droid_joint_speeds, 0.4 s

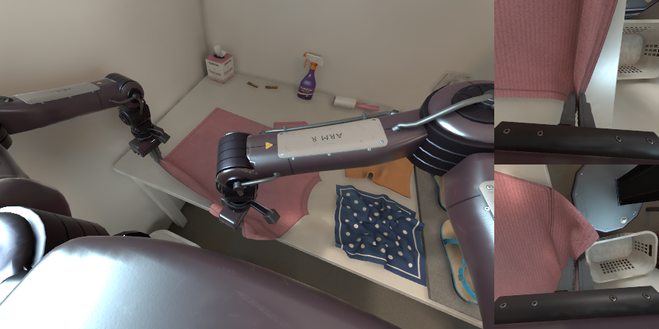R joints 99 -9 -105 103 -70 7 121, 288 111 98, -4 1 -100, -99 17 4, 5. L joints 99 76 -118 86 -75 3 1, 415 501 55, -7 1 -100, -98 16 7, 3. Torso joints 707. Base. Head 20 54. Camera 123 29 628, 55 20 -81, 34 -94 0

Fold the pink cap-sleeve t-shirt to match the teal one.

[0.13, 0.13, 0.00, -0.14, 0.01, 0.22, -0.25, 0.94, -0.01, -0.17, 0.02, -0.18, -0.08, 0.09, -0.01, 1.00, -0.002, 0.000, 0.000, 0.000, 0.00, 0.00]
